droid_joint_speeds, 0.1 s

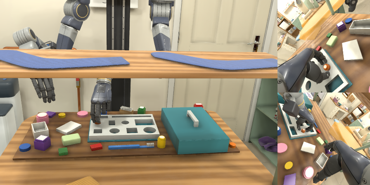R joints 55 28 -30 101 45 -99 -42, 458 -309 150, 0 0 -100, 82 58 0, 96, tips 15 -12 123, 21 106 124, 4 106 125, -13 107 122, -28 104 102. L joints -7 39 -59 77 2 -76 57, 489 -105 59, 1 0 -100, -98 17 -1, 30, tips 16 -24 124, 24 -68 126, 6 -69 126, -10 -42 57, -22 -41 51. Torso joints 689. Base. Camera 1468 -67 541, -93 12 -35, 11 99 4

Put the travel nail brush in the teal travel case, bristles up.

[0.01, -0.01, 0.00, 0.01, 0.00, 0.00, -0.01, 0.00, 0.000, 0.000, 0.000, 0.000, 0.000, 0.000, 0.000, 0.000, 0.000, 0.000, 0.000, 0.000, 0.000, 0.000, 0.000, 0.59, -0.35, -0.20, 0.89, -0.02, -0.28, -0.47, 0.52, 0.000, 0.000, 0.000, 0.000, 0.000, 0.000, 0.000, 0.000, 0.000, 0.000, 0.000, 0.000, 0.000, 0.000, 0.000, 0.004, 0.000, 0.000, 0.00]
